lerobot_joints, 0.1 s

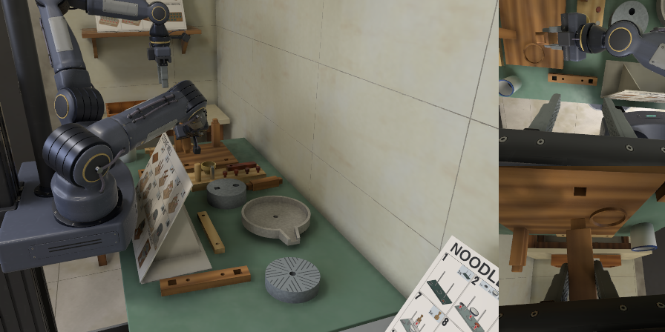R joints -35 94 27 50 25 19 89, 417 443 159, -4 85 -52, -99 -9 -7, 31. L joints -53 -10 -53 106 -29 82 5, 332 334 401, 0 0 -100, 0 -100 0, 58. Torso joints 585. Base. Camera 119 -1108 726, 31 86 -41, 94 -34 1
{"right_j1.pos": -35.2, "right_j2.pos": 93.9, "right_j3.pos": 27.0, "right_j4.pos": 50.1, "right_j5.pos": 24.6, "right_j6.pos": 18.8, "right_j7.pos": 89.3, "right_grip.pos": 28, "left_j1.pos": -53.5, "left_j2.pos": -10.4, "left_j3.pos": -53.2, "left_j4.pos": 106.4, "left_j5.pos": -28.7, "left_j6.pos": 81.5, "left_j7.pos": 5.5, "left_grip.pos": 53, "t1.pos": 585.3, "forward.pos": 0.0, "left.pos": 0.0, "turn_left.pos": 0.0}

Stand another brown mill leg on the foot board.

{"right_j1.pos": -34.7, "right_j2.pos": 99.7, "right_j3.pos": 29.3, "right_j4.pos": 46.9, "right_j5.pos": 26.5, "right_j6.pos": 15.6, "right_j7.pos": 88.9, "right_grip.pos": 0, "left_j1.pos": -53.5, "left_j2.pos": -10.4, "left_j3.pos": -53.2, "left_j4.pos": 106.4, "left_j5.pos": -28.7, "left_j6.pos": 81.5, "left_j7.pos": 5.5, "left_grip.pos": 53, "t1.pos": 585.5, "forward.pos": 0.0, "left.pos": 0.1, "turn_left.pos": 0.0}
